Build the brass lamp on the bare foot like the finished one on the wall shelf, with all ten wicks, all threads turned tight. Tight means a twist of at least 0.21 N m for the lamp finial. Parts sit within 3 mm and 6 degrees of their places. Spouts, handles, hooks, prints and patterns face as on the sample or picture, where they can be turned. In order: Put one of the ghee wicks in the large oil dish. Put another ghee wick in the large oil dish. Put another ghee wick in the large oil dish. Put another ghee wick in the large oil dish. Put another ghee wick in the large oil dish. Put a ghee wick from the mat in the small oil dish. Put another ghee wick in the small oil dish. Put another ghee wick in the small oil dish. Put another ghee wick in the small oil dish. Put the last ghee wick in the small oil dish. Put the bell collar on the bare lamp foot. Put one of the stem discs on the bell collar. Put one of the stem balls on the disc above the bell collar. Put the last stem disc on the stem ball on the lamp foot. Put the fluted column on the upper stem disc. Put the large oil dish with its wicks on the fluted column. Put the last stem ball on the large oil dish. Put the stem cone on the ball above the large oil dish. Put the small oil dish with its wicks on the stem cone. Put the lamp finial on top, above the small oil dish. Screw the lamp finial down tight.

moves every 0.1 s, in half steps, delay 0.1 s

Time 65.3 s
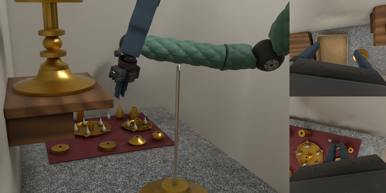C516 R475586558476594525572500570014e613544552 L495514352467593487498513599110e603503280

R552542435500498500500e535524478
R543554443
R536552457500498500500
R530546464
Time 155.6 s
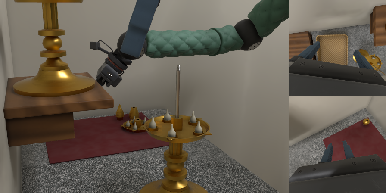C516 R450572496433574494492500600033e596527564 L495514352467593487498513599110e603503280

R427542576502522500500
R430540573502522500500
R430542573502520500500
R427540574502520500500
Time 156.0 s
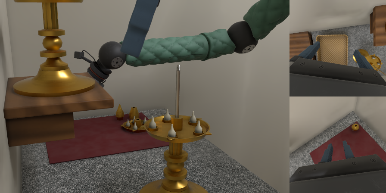C516 R435581512434575504507500600033e589529557 L495514352467593487498513599110e603503280

R428540574500522502500
R432536572500520502500e427484436
R443532562502518500500e427480438
R452524550502514500500
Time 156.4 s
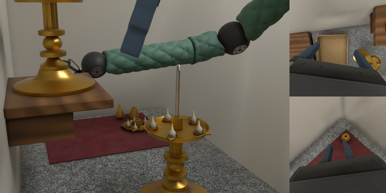C516 R419591528435574513521501598033e579528547 L495514352467593487498513599110e603503280

R469516533500510500500
R480506522500508500500
R494502509
hold
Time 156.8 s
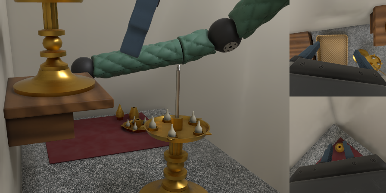C516 R411596536436575519529500596033e570525540 L495514352467593487498513599110e603503280

hold
hold
hold
R502496499502500500522
hold
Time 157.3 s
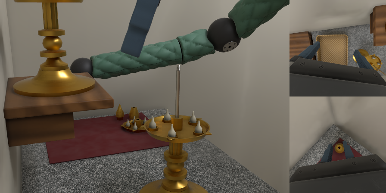C516 R411596536436575519529500596033e570525539 L495514352467593487498513599110e603503280

R502494499
hold
hold
hold
R502504500
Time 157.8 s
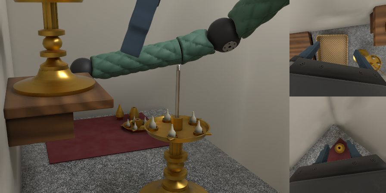C516 R411596536436574520529499596055e570525539 L495514352467593487498513599110e603503280

R502520500
R502532499
R504540499
R504536499
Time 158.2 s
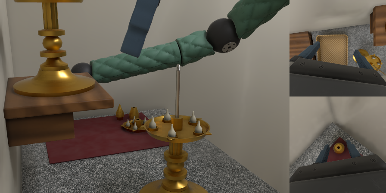C516 R411601537436574520529500596055e569525537 L495514352467593487498513599110e603503280

R504528499
R504512499500500502500
R504504499
hold
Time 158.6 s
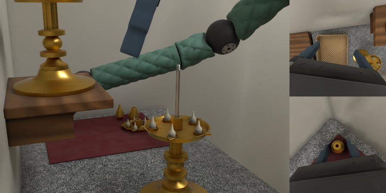C516 R411607537436574520529500596055e567526534 L495514352467593487498513599110e603503280

hold
hold
R502494499500500500460
R502494499500500500460
R502494499500500500460
